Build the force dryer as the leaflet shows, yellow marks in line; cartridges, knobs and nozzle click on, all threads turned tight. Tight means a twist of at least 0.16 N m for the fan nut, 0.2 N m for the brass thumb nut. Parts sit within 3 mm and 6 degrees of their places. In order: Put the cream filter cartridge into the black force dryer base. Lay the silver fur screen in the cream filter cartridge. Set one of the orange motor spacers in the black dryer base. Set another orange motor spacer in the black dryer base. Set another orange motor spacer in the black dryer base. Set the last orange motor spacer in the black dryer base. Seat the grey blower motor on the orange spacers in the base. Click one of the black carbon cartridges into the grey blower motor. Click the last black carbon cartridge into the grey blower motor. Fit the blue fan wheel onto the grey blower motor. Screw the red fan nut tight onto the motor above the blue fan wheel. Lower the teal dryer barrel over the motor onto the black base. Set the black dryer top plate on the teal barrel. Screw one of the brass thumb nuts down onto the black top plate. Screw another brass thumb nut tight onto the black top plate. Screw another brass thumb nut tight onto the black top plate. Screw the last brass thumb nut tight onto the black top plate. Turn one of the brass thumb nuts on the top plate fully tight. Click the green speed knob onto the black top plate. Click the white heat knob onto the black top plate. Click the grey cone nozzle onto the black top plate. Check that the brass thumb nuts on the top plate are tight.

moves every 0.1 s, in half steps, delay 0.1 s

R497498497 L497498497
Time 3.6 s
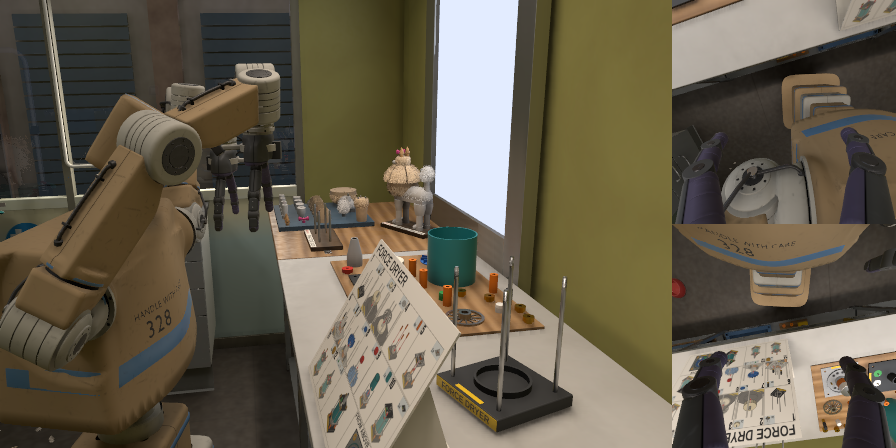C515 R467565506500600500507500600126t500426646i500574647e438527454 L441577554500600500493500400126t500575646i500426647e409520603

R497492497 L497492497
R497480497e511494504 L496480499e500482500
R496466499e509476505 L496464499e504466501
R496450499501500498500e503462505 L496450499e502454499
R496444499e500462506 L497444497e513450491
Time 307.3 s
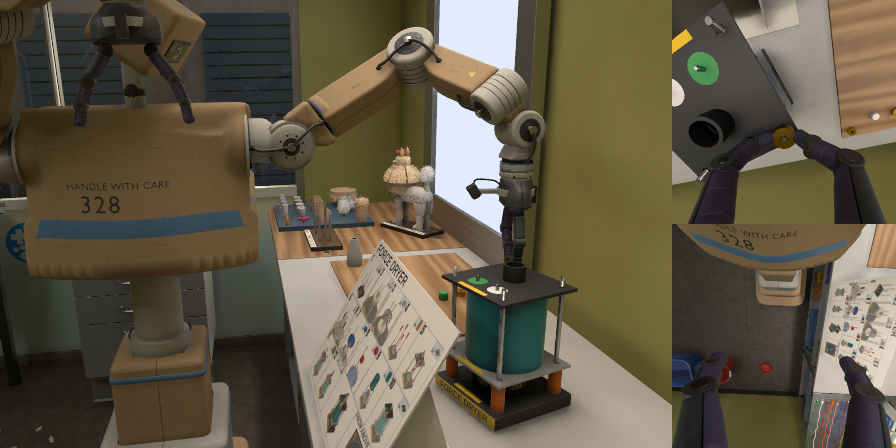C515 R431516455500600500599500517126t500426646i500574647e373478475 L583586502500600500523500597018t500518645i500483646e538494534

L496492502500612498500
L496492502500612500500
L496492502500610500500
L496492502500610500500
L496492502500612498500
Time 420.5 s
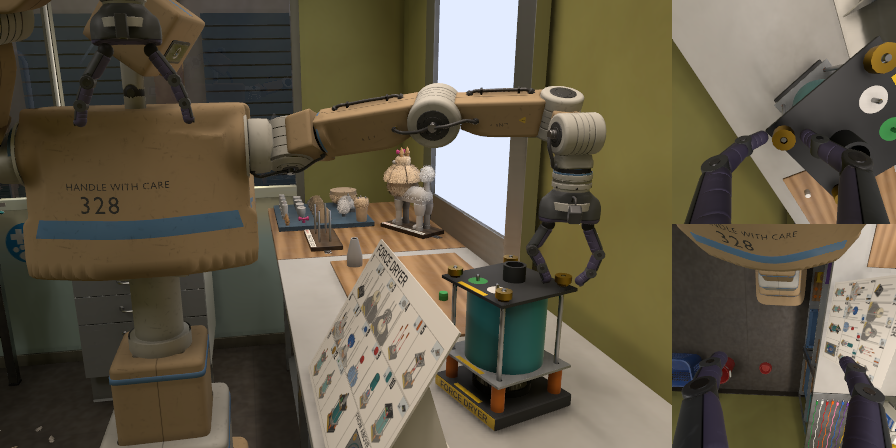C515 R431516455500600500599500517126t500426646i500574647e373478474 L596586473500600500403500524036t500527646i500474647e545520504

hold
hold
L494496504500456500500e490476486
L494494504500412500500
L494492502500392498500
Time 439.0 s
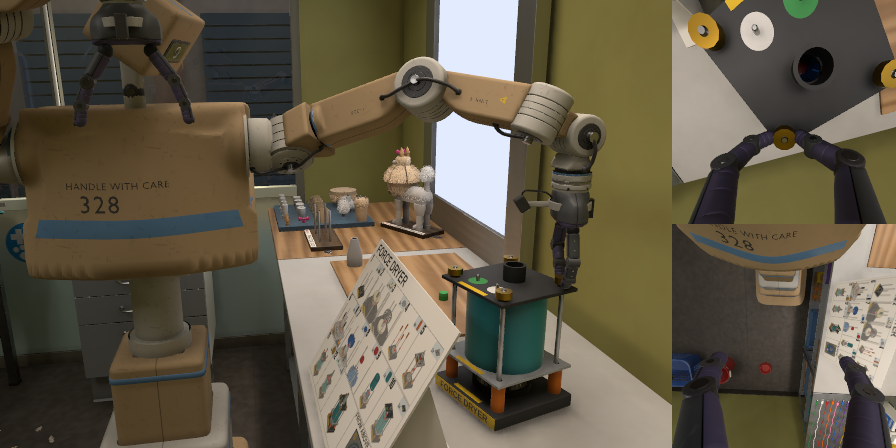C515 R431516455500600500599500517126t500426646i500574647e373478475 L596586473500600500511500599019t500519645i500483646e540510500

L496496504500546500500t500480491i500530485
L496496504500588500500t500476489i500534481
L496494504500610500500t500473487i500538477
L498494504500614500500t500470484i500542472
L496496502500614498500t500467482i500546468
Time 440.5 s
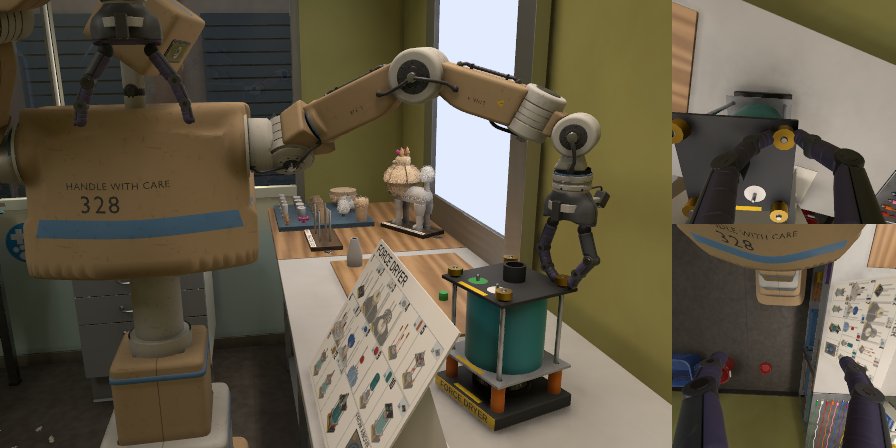C515 R431516455500600500599500517126t500426646i500574647e373478474 L596586474500600501532501405018t500518645i500483646e537503500

L496494502500612500500
L494494502500614500500
L494494504498612500500
L494496504500614500500
L494494504500616500500
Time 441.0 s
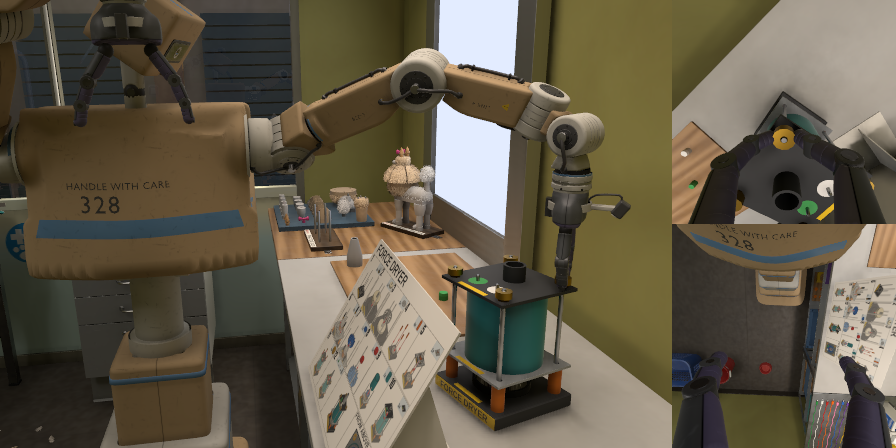C515 R431516455500600500599500517126t500426646i500574647e373478475 L596586474501600500436501423018t500518645i500483646e538506499

L494494504500616502500
L494496504500614502500
L494494504500612500500
L494494504500614500500
L494496504500616500500
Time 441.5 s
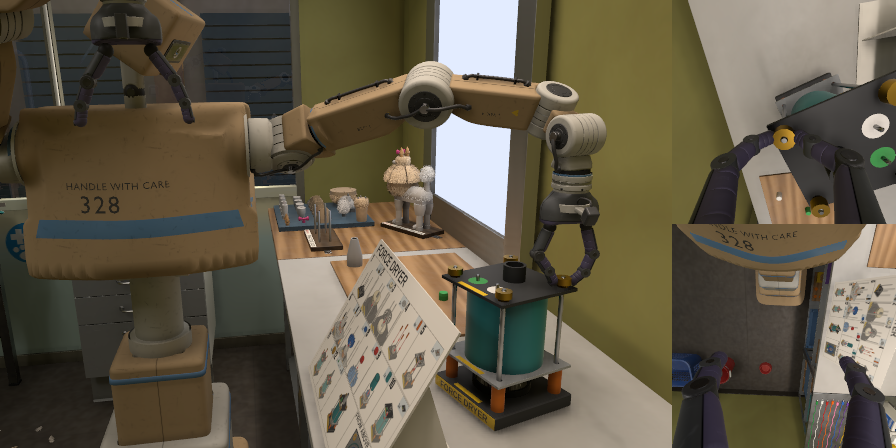C515 R431516455500600500599500517126t500426646i500574647e373478475 L596586473501600500401501516018t500518645i500483646e542514501

L494496504500614500500t500474487i500539477
L494494504498612500500t500491497i500515495
L496494504498604502500t500501500i500499500
L496496504500568500500t500503500i500497500
L494496504500524500500t500505500i500496500
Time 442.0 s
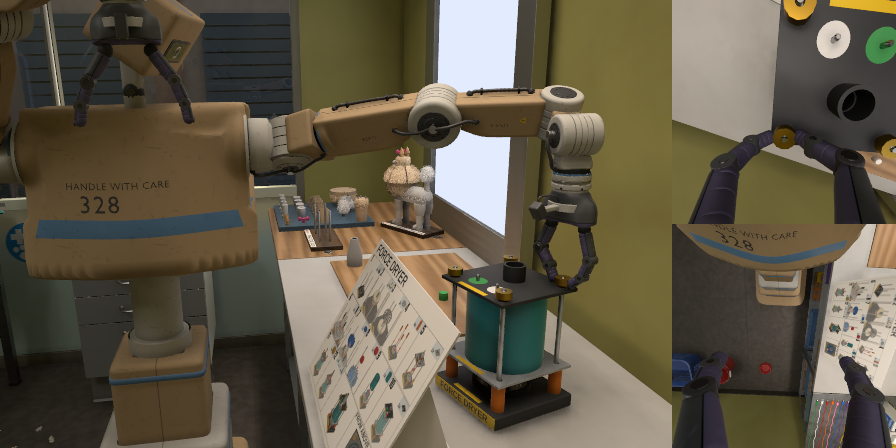C515 R431516455500600500599500517126t500426646i500574647e373478475 L596586474500600500458500591022t500520646i500481647e546522505

Lt500508500i500493499
Lt500505500i500493499
Li500495500
Li500498500
hold
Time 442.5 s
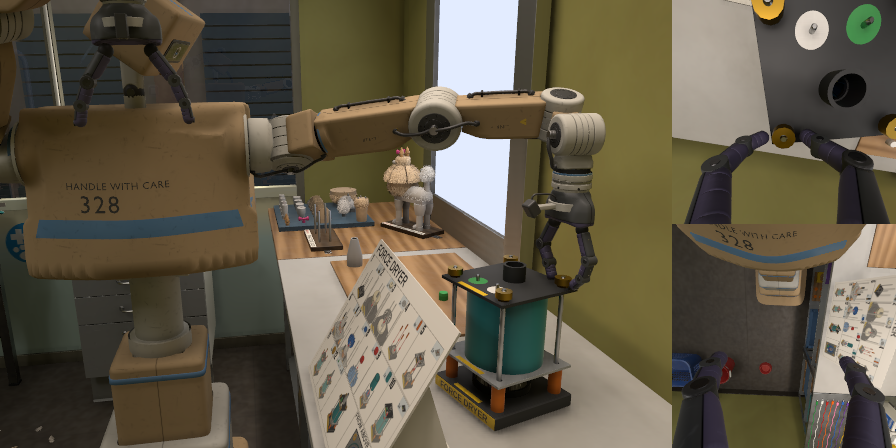C515 R431516455500600500599500517126t500426646i500574647e373478474 L596586474500600500463500593036t500526646i500474646e546522505

L494496502
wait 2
L494498502
hold
L494496502500476500500
L494496504500432500500
L492496504500400500500
L494496502500390498500
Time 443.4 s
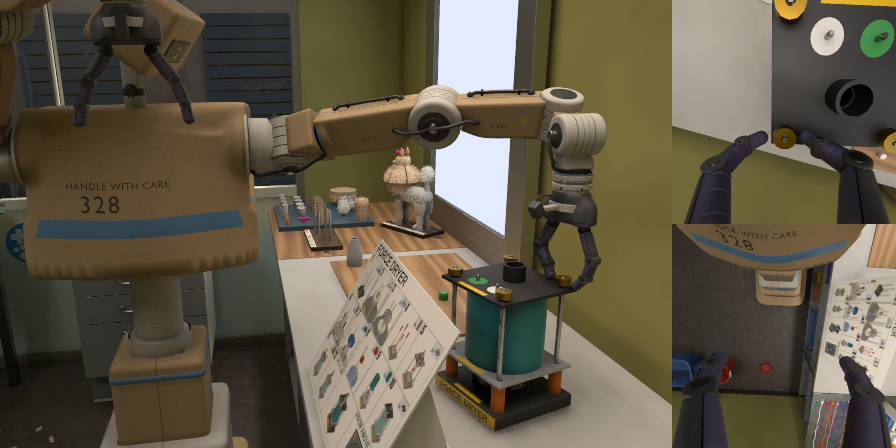C515 R431516455500600500599500517126t500426646i500574647e373478474 L596586473500600500436500577036t500526646i500474646e545519504

L494496502500386498500
L494496502500388500500
L494496504500386500500
L494496504500386500500
L496496502500386498500
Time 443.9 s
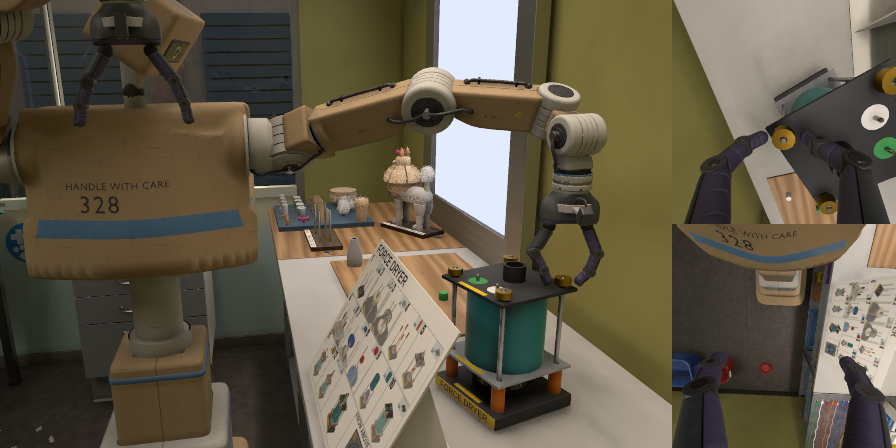C515 R431516455500600500599500517126t500426646i500574647e373478474 L596586474500600500401500484036t500526646i500474646e541511500

L496496502500388498500
L494496502500386498500
L494496502500388500500
L496496502500386500500
L496496502500388498500
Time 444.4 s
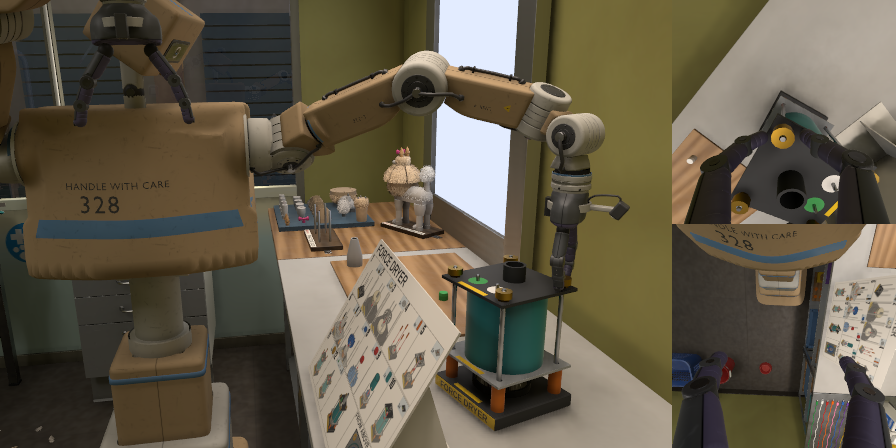C515 R431516455500600500599500517126t500426646i500574647e373478474 L595586473499600500463500407036t500526646i500474646e538506500

L496496502500386498500
L496496502500386500500
L496496504500386500500
L498496502502388500500
L498496502502388500500
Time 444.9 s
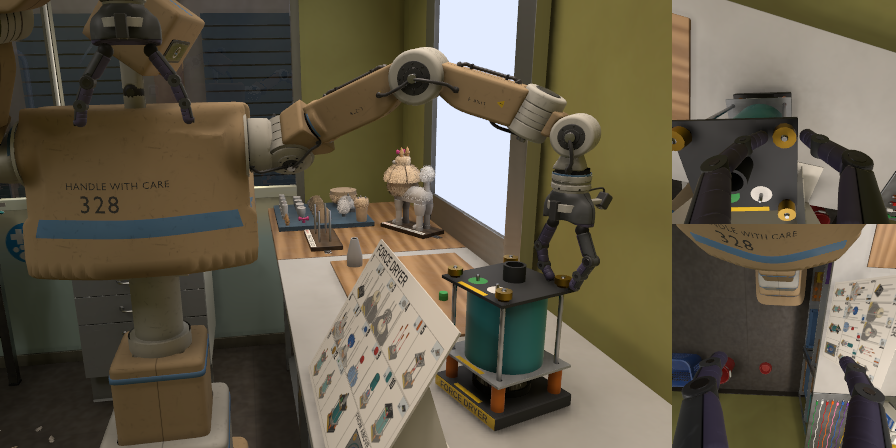C515 R431516455500600500599500517126t500426646i500574647e373478474 L595586474500600500560500420036t500526646i500474646e537503501

L496496502500386498500
L496496504500388498500
L496496504500388500500
L496496504500386500500
L496496502500388500500
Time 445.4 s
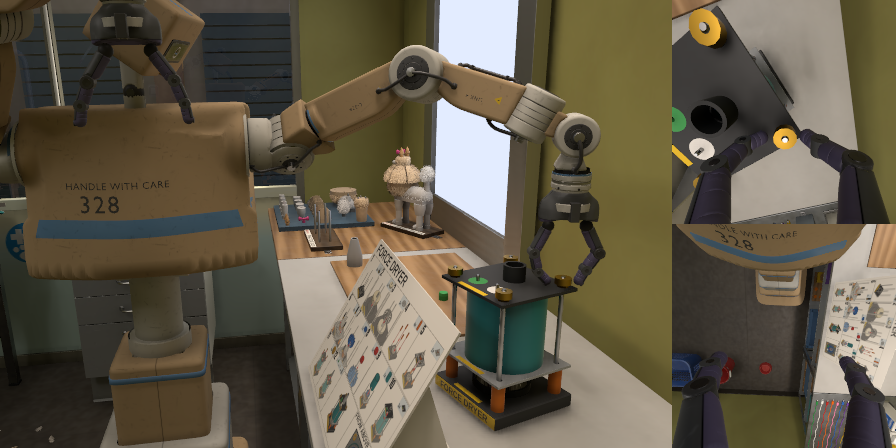C515 R431516455500600500599500517126t500426646i500574647e373478474 L596586474500600499599500511036t500526646i500474646e538504502

L496496502500388500500
L496498502500388500500
L496496502500388500500t500496500i500504500
L496496504500386500500
L496496504500410500500i500504500
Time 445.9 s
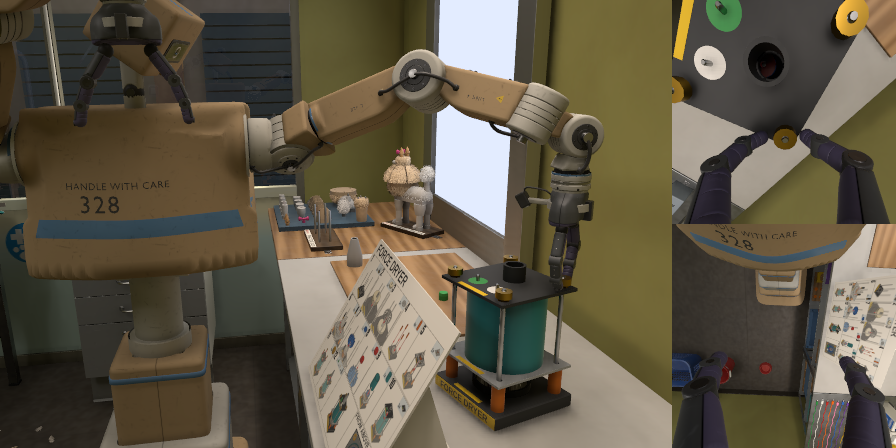C515 R431516455500600500599500517126t500426646i500574647e373478474 L596586473500600499541500591033t500525646i500475646e540508502

L496496504500456500500t500496500i500504500
Li500504500
Lt500496500i500504500
Lt500501500i500504500
L496498502500526500500t500494498i500510497
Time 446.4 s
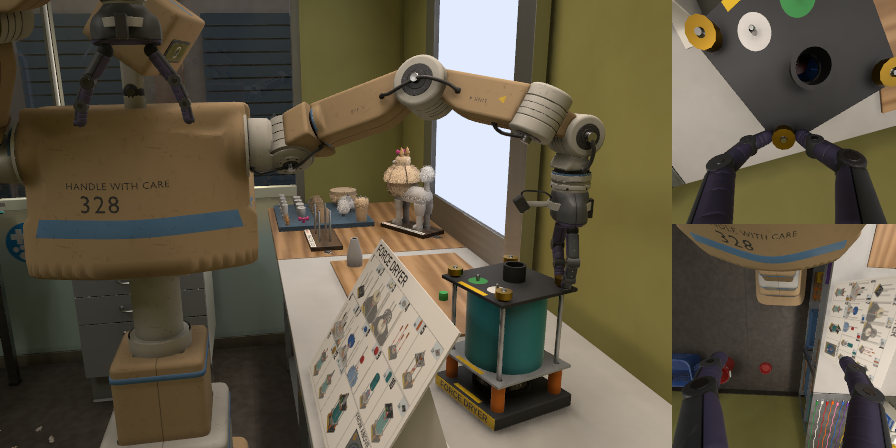C515 R431516455500600500599500517126t500426646i500574647e373478475 L596586474500600500513500599024t500520646i500480647e540509501

L496498502500570500500t500480491i500529486
L496496502500602500500t500468483i500543472
L496496502500614500500t500467481i500545469
L494494502500614500500t500467481i500545469
L494494502500616500500
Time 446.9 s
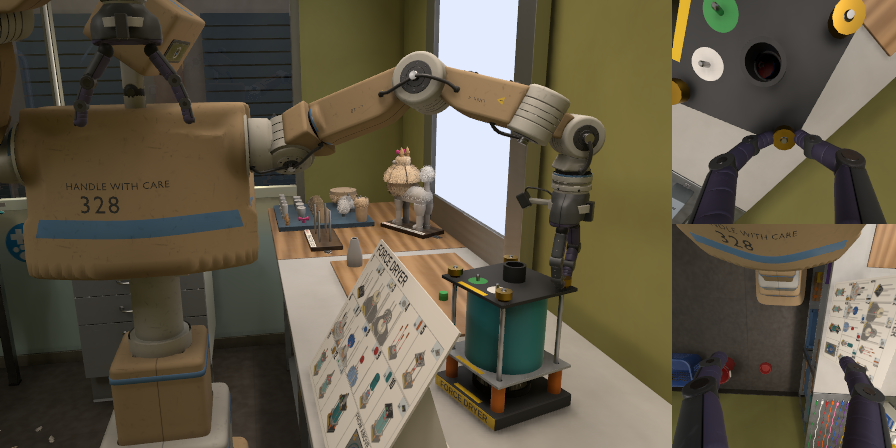C515 R431516456500600500599500517126t500426646i500574647e373478475 L596587474500600500576500565018t500518644i500483645e539506502

L494494502500614498500
L494494502500614498500
L494494502500616500500
L494494502500614500500
L494494502498616500500
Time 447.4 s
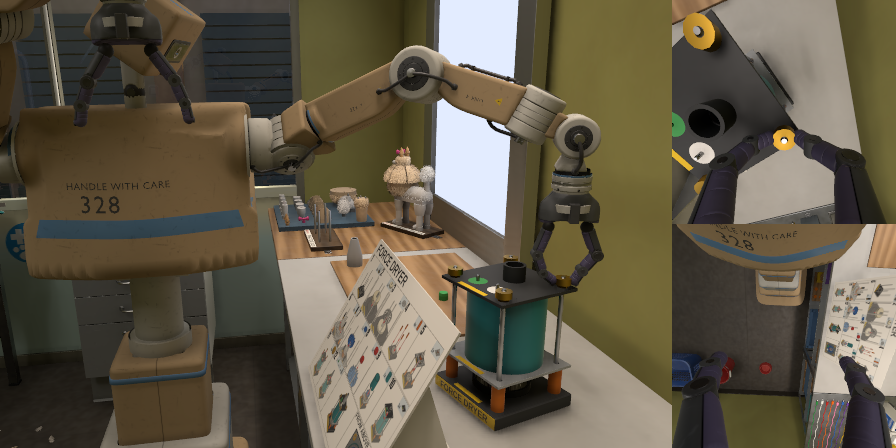C515 R431516455500600500599500517126t500426646i500574647e373478474 L596587474500600501594500467018t500518645i500483645e537503501

L494494502498616500500
L494494502500618500500
L494494502500616500500
L494494502500616500500
L494494502500616500500
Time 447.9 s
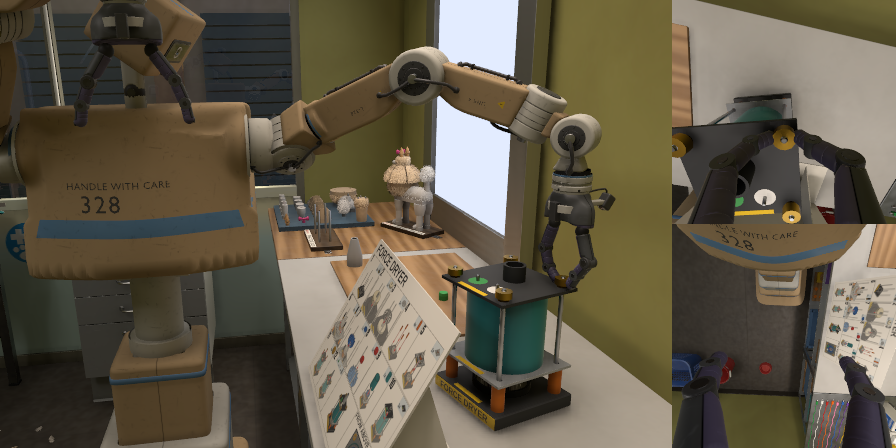C515 R431516455500600500599500517126t500426646i500574647e373478475 L596587474500600501518501402018t500518644i500483645e537504500

L494494502500590500500
L494494502500546500500
hold
hold
L496494502498548500500
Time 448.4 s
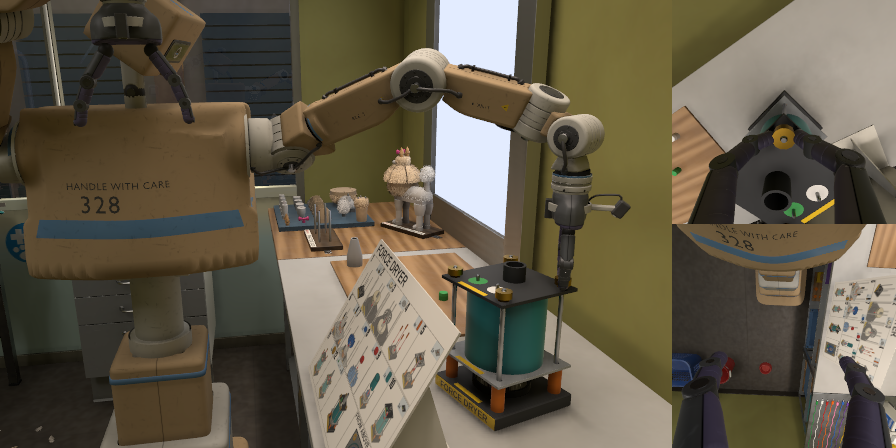C515 R431516455500600500599500517126t500426646i500574647e373478475 L596587474500600501468501405018t500517644i500483645e537505499

L496494502498588500500
L496494502500572500500
hold
hold
hold
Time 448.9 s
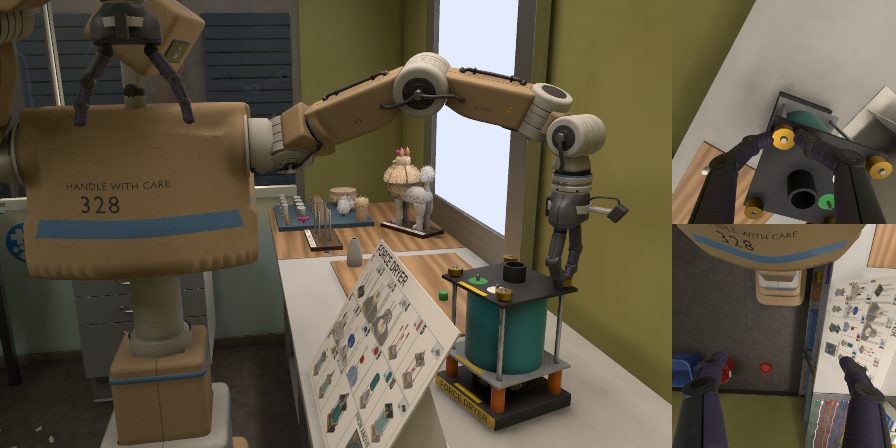C515 R431516455500600500599500517126t500426646i500574647e373478474 L596587474500600501432501426018t500517644i500483645e538507499

hold
hold
L496492502
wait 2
L496492502500550498500
L496494502500588500500
L496494502500572500500
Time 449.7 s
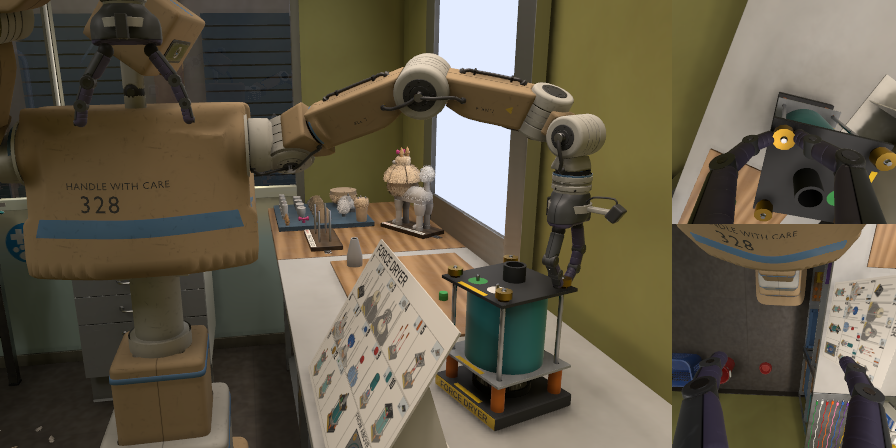C515 R431516455500600500599500517126t500426646i500574647e373478474 L596587473500600501414501449018t500518644i500483645e539509499

L494494502498532500500
hold
hold
L494494502500496500500t500475487i500536479
L494494500500490500500t500491497i500514495
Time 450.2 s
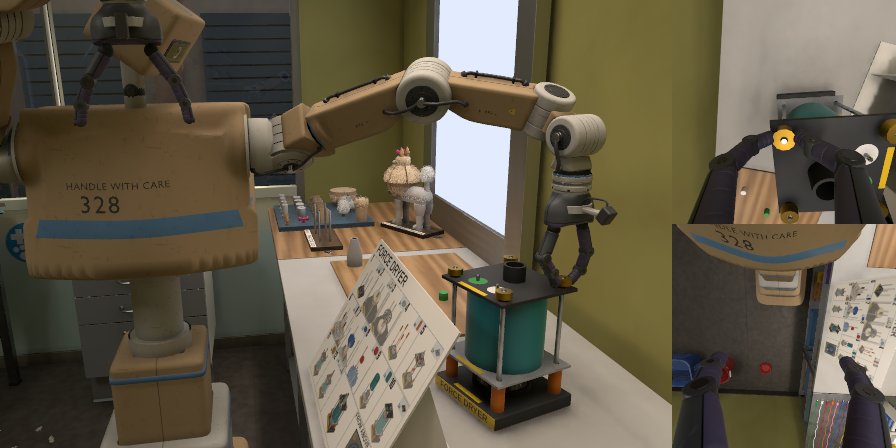C515 R431516455500600500599500517126t500426646i500574647e373478474 L596587473500600500409501458018t500518644i500483645e539509499

L494494500500492500500t500501500i500499500
Lt500503500i500497500
Lt500505500i500496500
L496494502500498500500
L496480504500480500500t500502500
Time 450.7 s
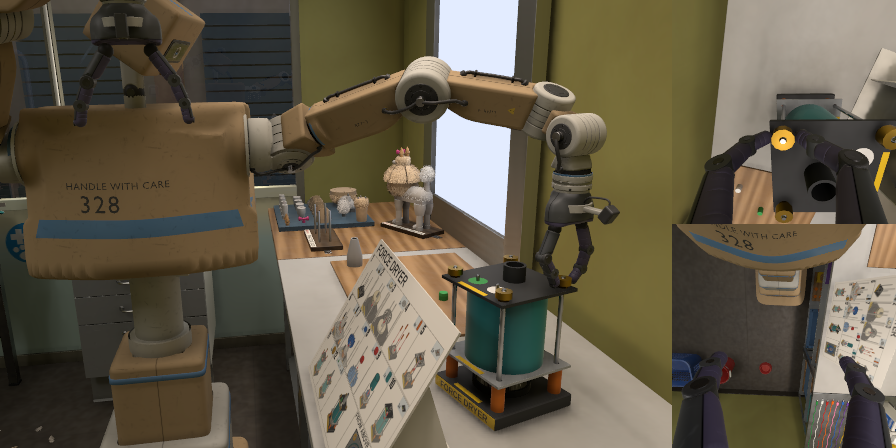C515 R431516455500600500599500517126t500426646i500574647e373478474 L596586473500600500411501454028t500522645i500478646e539509499

L496466506500460500500t500502500i500497500
L492460510500442500500t500503501i500496501
L488460514500432500500t500504501
L485470522500430500500
L483478531500430500500i500498500
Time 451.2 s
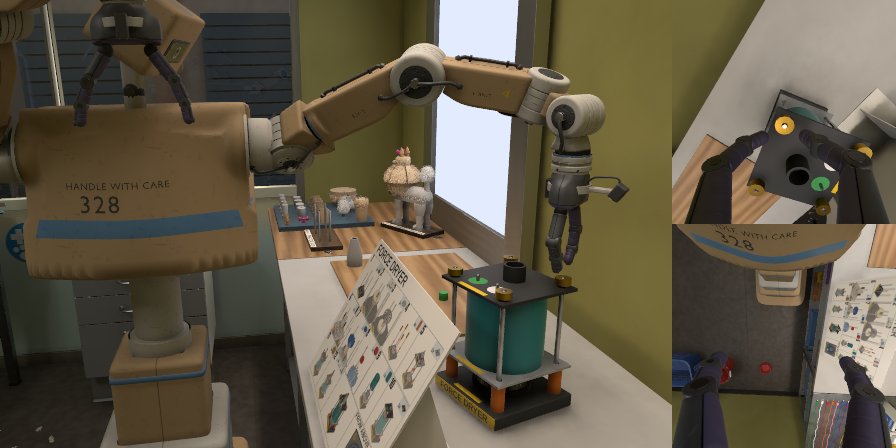C515 R431516455500600500599500517126t500426646i500574647e373478474 L595578475500600500445500417036t500526646i500474647e536501501

L481484535500430500500t500501500
L481484535500428500500
L481486535502428500500
L481486535502430500500
L483488533500430500500
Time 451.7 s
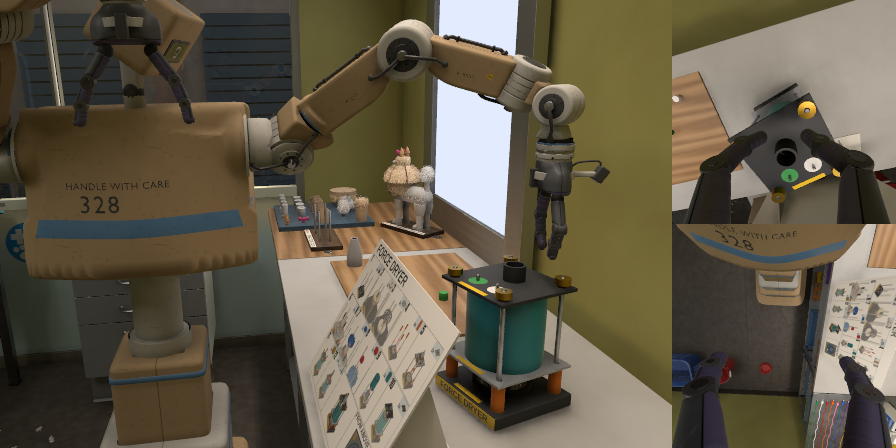C515 R431516455500600500599500517126t500426646i500574647e373478474 L591575484500600500507500400038t500527646i500473647e531491505

L483488533500430500500
L483490534502428500500
L481492535502430500500
L481494535500430500500
L483496532500430500500
